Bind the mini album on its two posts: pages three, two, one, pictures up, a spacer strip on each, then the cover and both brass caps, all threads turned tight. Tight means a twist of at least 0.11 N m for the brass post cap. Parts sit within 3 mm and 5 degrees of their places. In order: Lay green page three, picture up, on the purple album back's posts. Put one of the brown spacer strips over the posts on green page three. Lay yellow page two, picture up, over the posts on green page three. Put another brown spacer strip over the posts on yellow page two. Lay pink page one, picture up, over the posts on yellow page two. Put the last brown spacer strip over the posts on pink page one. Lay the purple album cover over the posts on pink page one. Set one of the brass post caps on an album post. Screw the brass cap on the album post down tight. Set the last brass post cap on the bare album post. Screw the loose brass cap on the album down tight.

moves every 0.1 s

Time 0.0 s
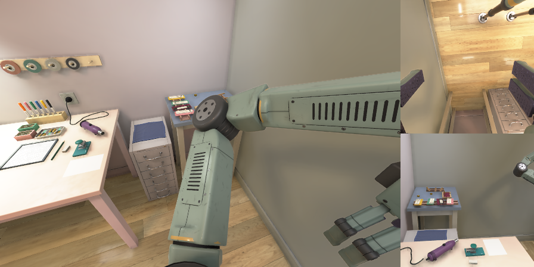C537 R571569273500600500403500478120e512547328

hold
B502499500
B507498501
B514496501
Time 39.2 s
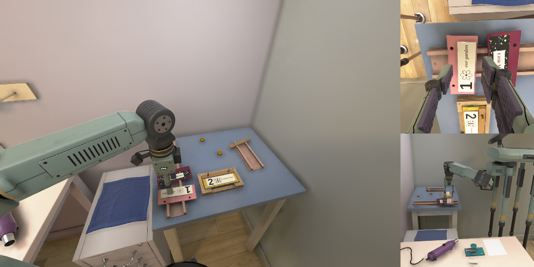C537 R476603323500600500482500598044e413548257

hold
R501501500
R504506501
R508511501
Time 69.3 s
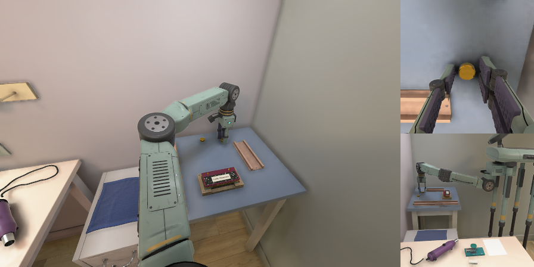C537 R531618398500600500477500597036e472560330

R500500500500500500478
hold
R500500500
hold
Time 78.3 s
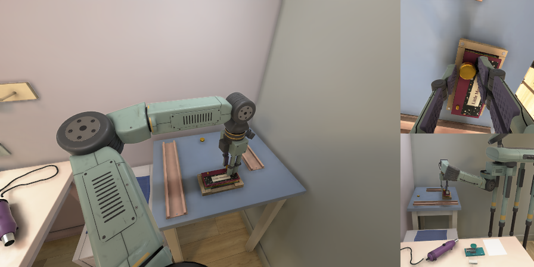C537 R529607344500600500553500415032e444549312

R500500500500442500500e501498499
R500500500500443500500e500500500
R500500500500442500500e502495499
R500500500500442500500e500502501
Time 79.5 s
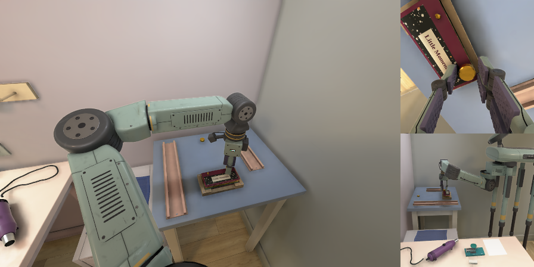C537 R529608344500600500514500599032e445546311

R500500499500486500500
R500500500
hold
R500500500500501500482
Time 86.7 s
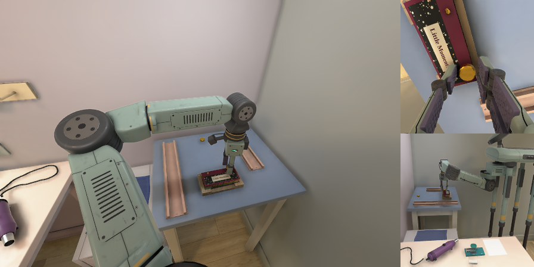C537 R529608344500600500506500600032e445547311

hold
R500500500500500500500
R500500500500501500482
R500500500500504500500
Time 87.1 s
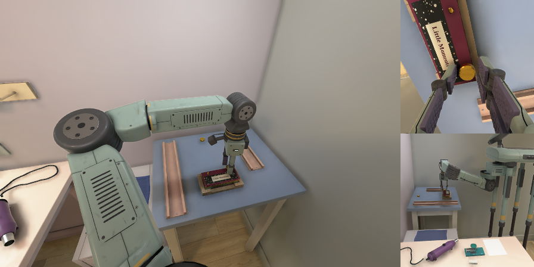C537 R529607344500600500501500600032e445547311

R500501500500511500500
R500500500500528500500
R500500500500545500500
R500501500500555500500
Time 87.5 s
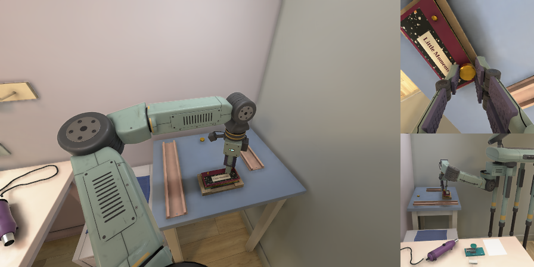C537 R529607344500600500538500592023e444550312

R500500500500557500500e499523508
R500500500500559500500
R500501500500558500500
R499500500500558500500
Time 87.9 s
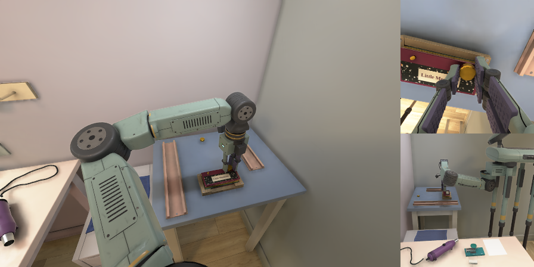C537 R529607344500600500594500535023e444559315

R500500500500557500500e500503501
R500500500500557500500
R499500499500557500500
R499501499500558500500e500498499
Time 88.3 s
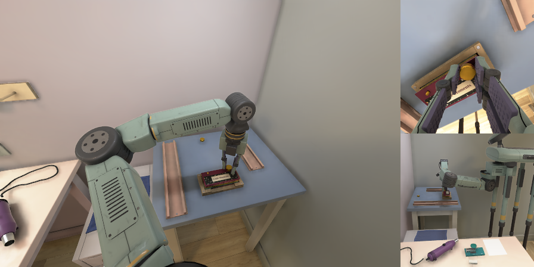C537 R529607344500600500590500456023e444562316

R499501499500558501500
R499500499500558501500e500499500
R499501500500558501500e500496499
R499500500500558500500
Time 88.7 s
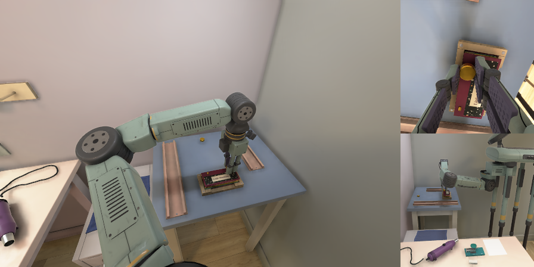C537 R529607344500600500530500404023e444561316

R499500500500558500500e500497499
R499501500500557501500e500496499
R498500500500558501500
R498500500500557501500e499501500
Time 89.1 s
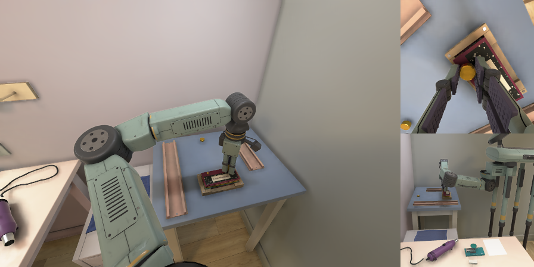C537 R529607344500600500460500408023e444561316

R498500500500558501500e500499500
R499500500500557501500e500502501
R499500500500559501500e500496499
R499500500500557500500e500497499
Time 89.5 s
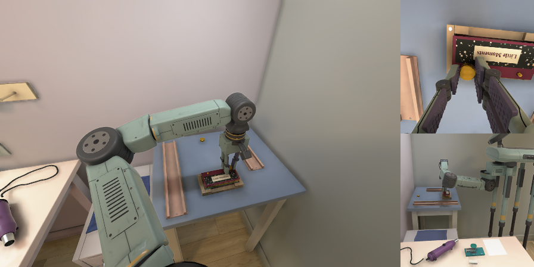C537 R529608343500600500402500478023e444561316

R499500500500556500500
R499500501500557501500e500498500
R499500501500558501500e499496499
R499500501501557500500
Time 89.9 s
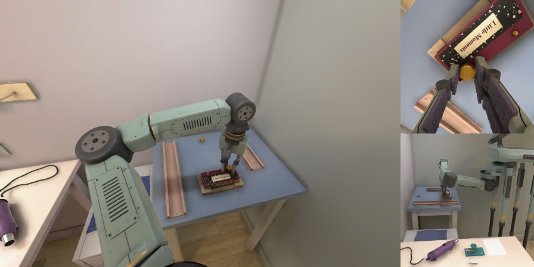C537 R529608344500600499417501555023e444561316

R499500501501554500500
R499500500501535500500
R500500500500515500500
hold
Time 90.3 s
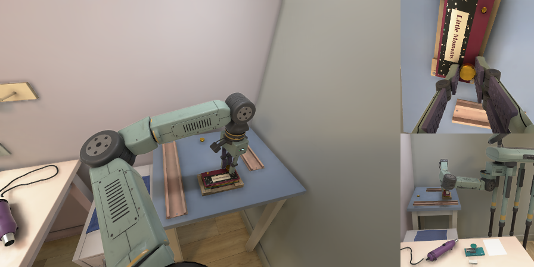C537 R529608343500600500455500589023e444565317

hold
R499500501500496500510
R499500501500489500509
R500500500500471500500
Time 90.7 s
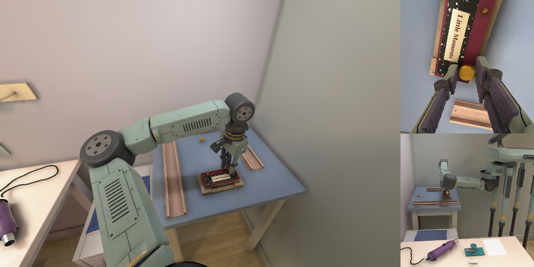C537 R529608344500600500450500586030e444565317

R501500499500454500500
R500500500500445500500
R500500500500442500500
R500500500500442500500
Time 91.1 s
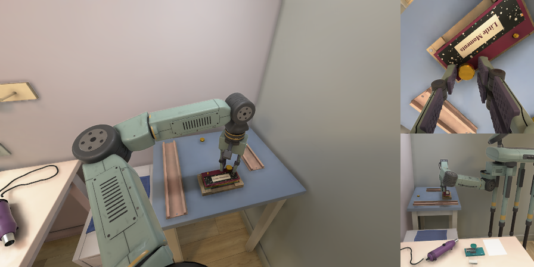C537 R529608344500600500405500532032e444559315

R500500500500443500500
R500499500500442500500e501477492
R500499500500442500500
R500500500500443500500e501489496
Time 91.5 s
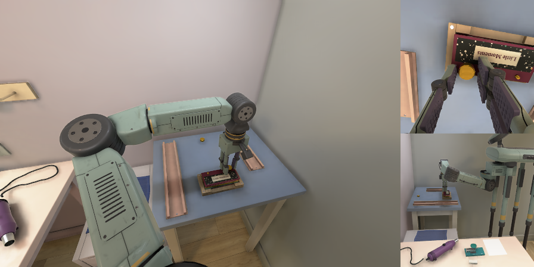C537 R529608344500600500408500462032e444550312

R500500500500442500500e500498499
R500500500500442500500e499504501
R500500500500442500500e498502500
R500500500500443500500e499498499
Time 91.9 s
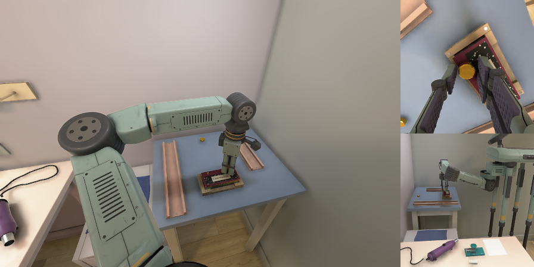C537 R529607344500600500474500403032e444550312

R500500500500442500500e499501500
R500500500500443500500
R500500500500442500500e499502500
R500500500500442500500e500500500
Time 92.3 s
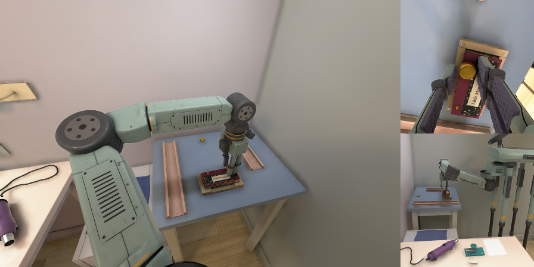C537 R529608344500600500545500410032e444549312

R500500500500443500500e499503501
R500500500500441500500e500497499
R500500500500442500500e500502501
R500500500500443500500e500502501
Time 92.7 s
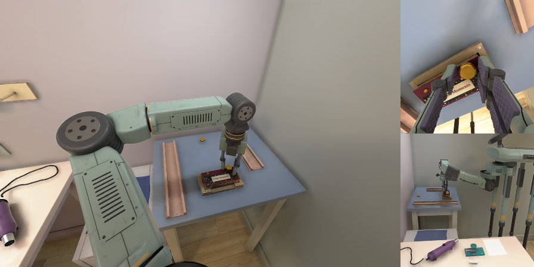C537 R529608344500600500598500481032e444549312

R500500500500442500500e500498499
R500500500500443500500e500501500
R500500500500443500500e501497499
R500500500500442500500e500502501
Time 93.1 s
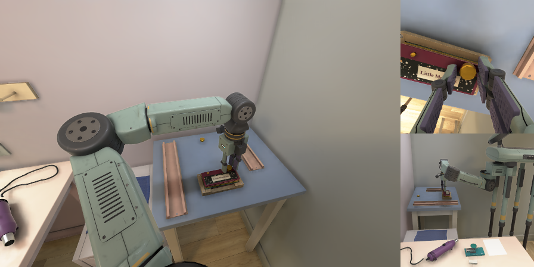C537 R529608344500600500581500559032e444549312

R500500500500443500500e501498500
R500500500500443500500
R500500500500446500500
R500500500500464500500
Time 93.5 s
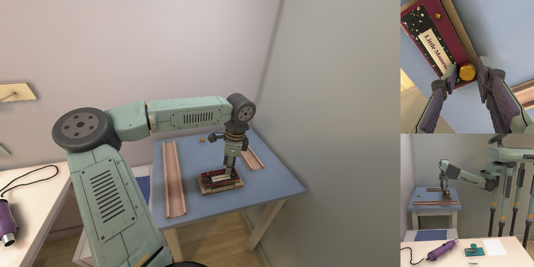C537 R529608344500600500514500599032e445545310

hold
hold
hold
R500500500500504500482
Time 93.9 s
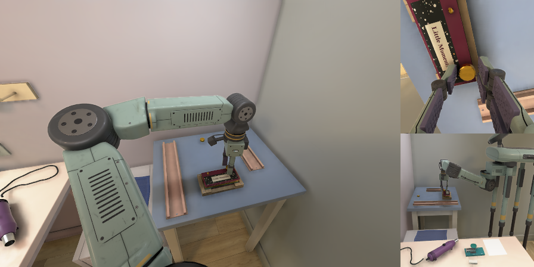C537 R529608344500600500502500600032e445544310

R500500500500511500500e499508503
R500500500500528500500
R500500500500546500500
R500500500500556500500
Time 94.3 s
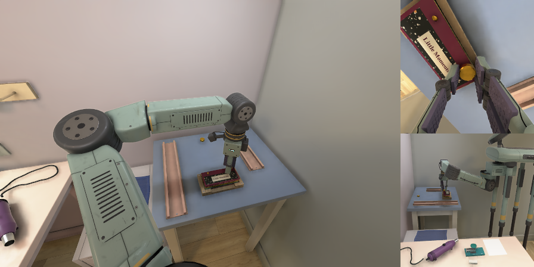C537 R529608344500600500528500596024e444548311

R500500500500557500500
R500500500500557500500e499522508
R500500500500557500500
R500500499500558500500
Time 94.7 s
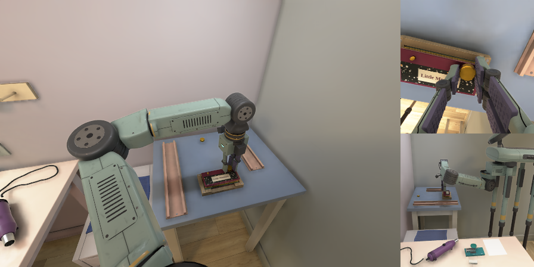C537 R529608344500600500589500545023e444557315

R500500499500557500500
R500500499500557500500
R499501500500557500500e501503501
R499501499500558500500
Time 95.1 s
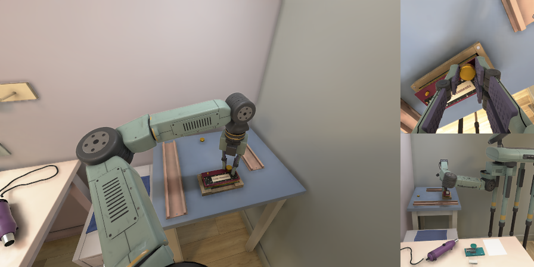C537 R529608344500600500590500457023e444562316

R499500499500558500500e501496499
R499500499500558501500e500496499
R498500499500557501500
R498500499500558501500e500497499
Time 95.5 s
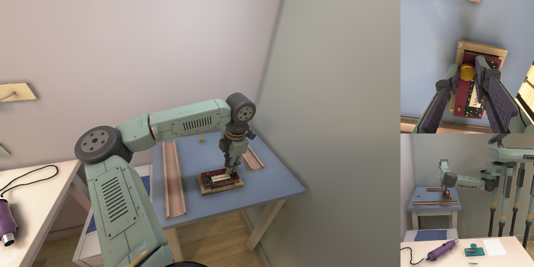C537 R529607344500600501531501405023e444562316

R499501500499558501500e500495499
R498501500500558501500
R498501500500557500500e499500499
R498500500500557500500
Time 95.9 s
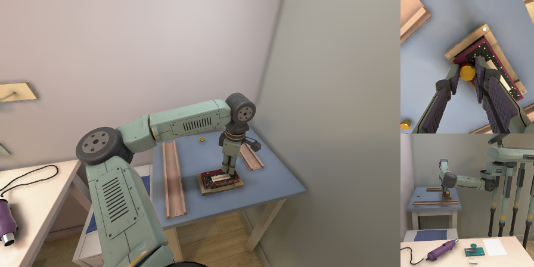C537 R529608344500600500460501408023e444561316

R498500500500558501500e500500500
R498500500500557501500e501494499
R499500500500556501500
R499500500500557501500e502502502
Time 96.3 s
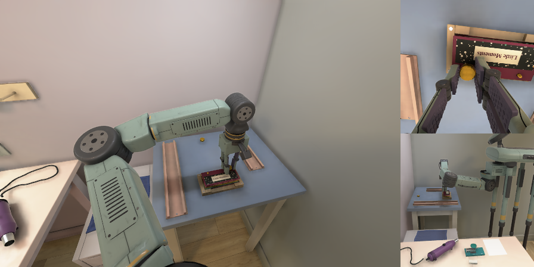C537 R529608344501600500403501476023e444562316

R499500501500557501500e501496500
R499500501501558501500
R499500501501557501500
R499500501501558501500
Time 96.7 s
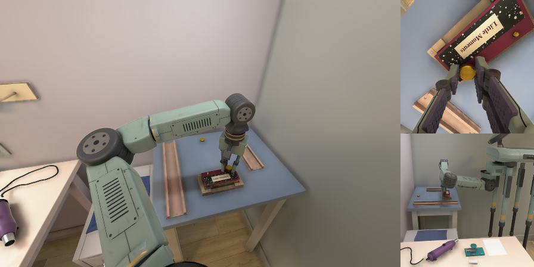C537 R529608344500600500411500545023e444564317

R499500501500554500500
R499500501500535500500
hold
R500500501501502500500
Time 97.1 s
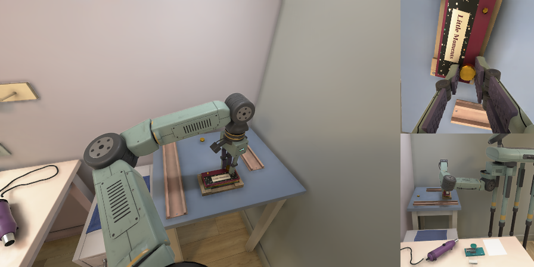C537 R529608344500600499454501589023e445568318

hold
R500500501501499500510
R500500501500496500509
R500500500500489500500
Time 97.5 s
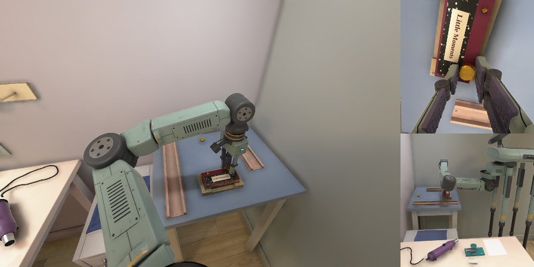C537 R529608344500600500453500588025e445568318

R500500500500472500500
R500499500501456500500
R500499500500447500500
R500500499500446500500
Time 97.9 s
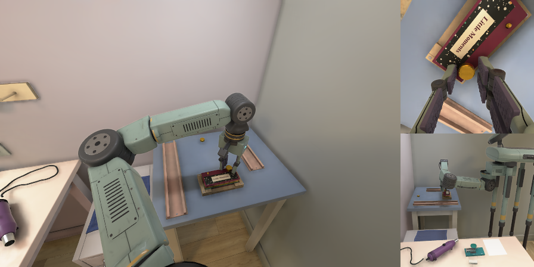C537 R529608344500600500414500551032e444563316

R500501500500445500500e499481494
R500500500500446500500
R500500500500445500500
R500500500500446500500
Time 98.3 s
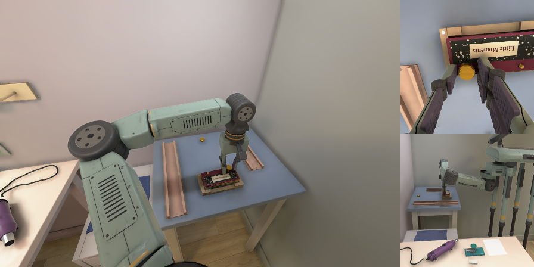C537 R529608344500600500401500485032e444555314

R500500500500445500500
R500499500500445499500
R500499500500445499500e500494497
R500500500500446500500e500498499
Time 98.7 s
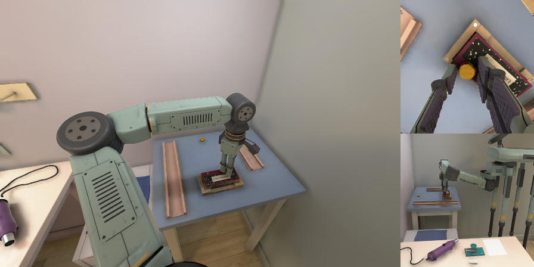C537 R529608344500600500441500419032e444549312

R500501500500446500500e500502501
R500500500500446500500e499501500
R500500500500445500500e500500500
R500500500500446500500e500502501
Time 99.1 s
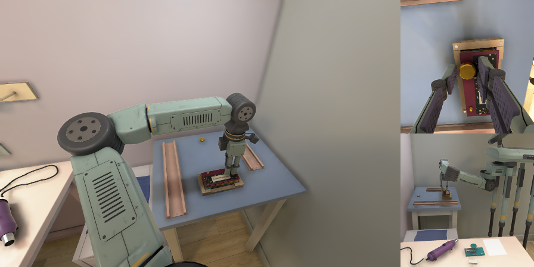C537 R529608344500600500514500401032e444550312

R500500500500446500500
R500500500500444500500e500502501
R500500500500444500500e500500500
R500500500500445500500e500498499
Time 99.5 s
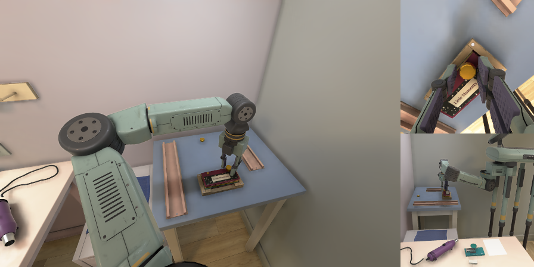C537 R529608344500600500585500448032e444550312

R500500500500445500500e499499499
R500500500500445500500
R500500500500445500500e499503501
R500499500500449500500e499503501
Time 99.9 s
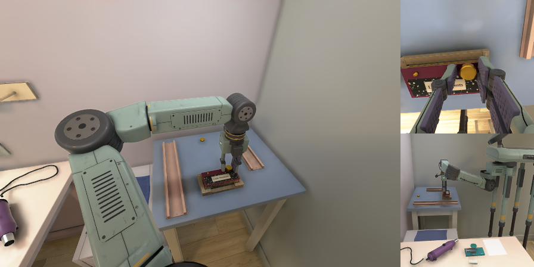C537 R529608344500600500597500523032e444548312

R500500500500468500500
R500500500500487500500
R500500500
hold
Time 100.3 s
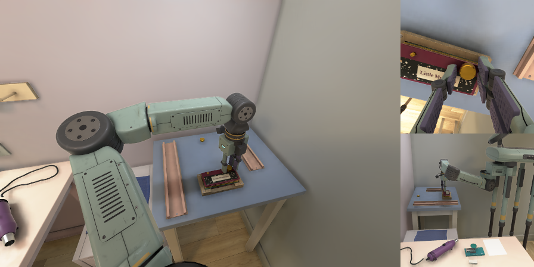C537 R529608344500600500586500550032e444549312

R500500500500501500482
R500500500500504500500
R500500500500511500500
R500500500500528500500
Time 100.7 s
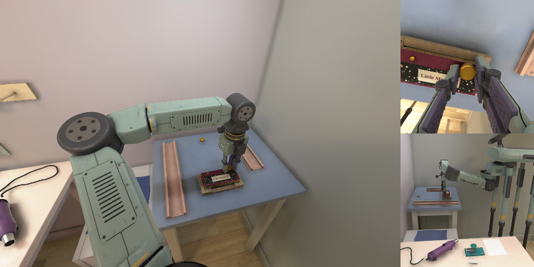C537 R529608344500600500592500540024e444549312

R500500500500545500500
R500500500500553500500
R500500500500555500500
R500500499500557500500e500521507
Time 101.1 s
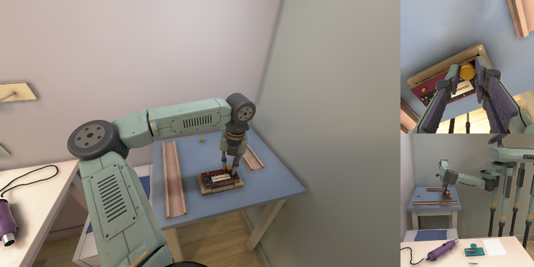C537 R529608344500600500597500476023e444556314

R499500499500556500500
R499500500500556500500
R499501500500556500500e500501500
R499501499500556500500
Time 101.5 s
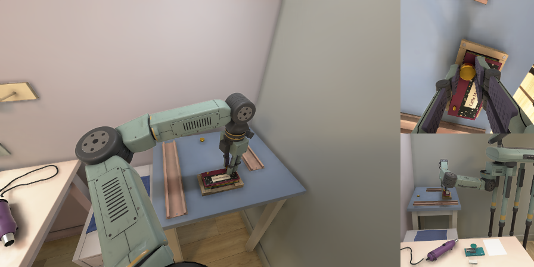C537 R529608344500600500550500414023e444562316

R499500499500555500500e500501500
R499500500500556501500e500496499
R499500500500556501500
R499500500500557501500e500502501
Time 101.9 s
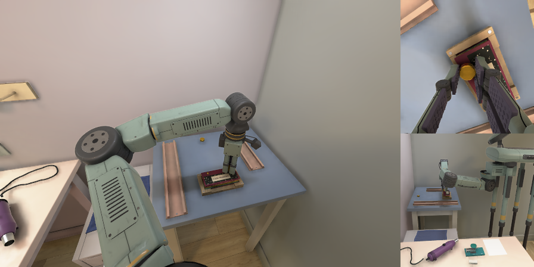C537 R529608344500600500474500403023e444561316

R499501500500556500500e498496498
R499500500500557500500
R499500500500556501500e499497499
R499500500500558501500e502496500
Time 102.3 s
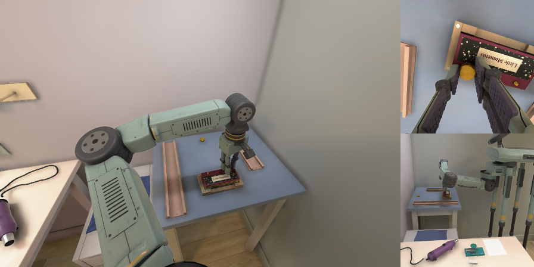C537 R529608344500600500408500460024e444562316

R499500500500557501500
R499500500500556500500e500501500
R499501501500553500500e499495498
R499500501501535500500
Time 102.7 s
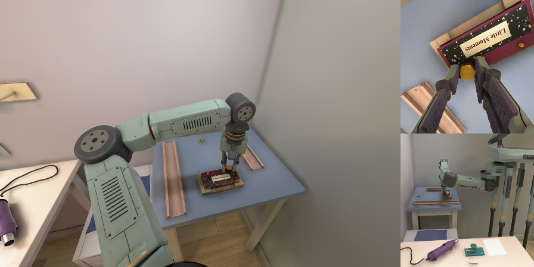C537 R529608344500600500403500525024e444561316

hold
R499500501500504501500
hold
hold
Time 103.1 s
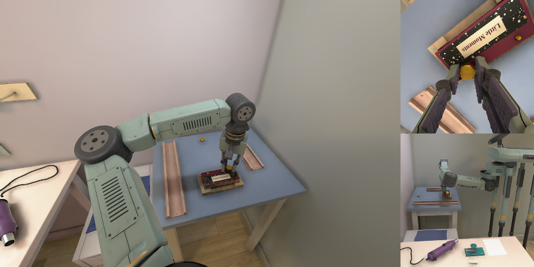C537 R529608344500600500408500538023e444561316

R499500500500500500513
hold
R499500500
hold
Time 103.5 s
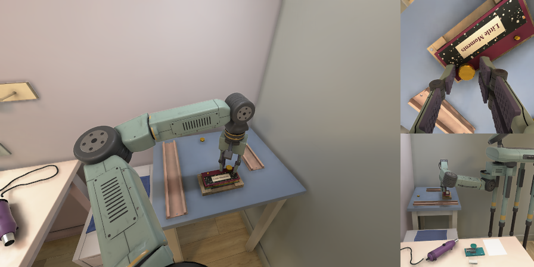C537 R529608344501600500408501538036e444561316

R500498500
R500491500
R499484502500497500500
R495482510500484500500
